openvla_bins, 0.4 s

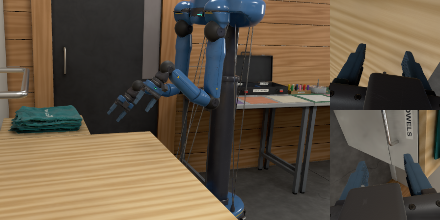R -298 36 2192, -64 77 -3, -70 -60 -38, 60. L -115 -22 1860, -57 82 1, 76 52 40, 62. Base. Camera 1384, 4 -97 -23

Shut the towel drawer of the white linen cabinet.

156 92 141 129 127 128 191 128 129 128 128 128 128 192 128 128 128
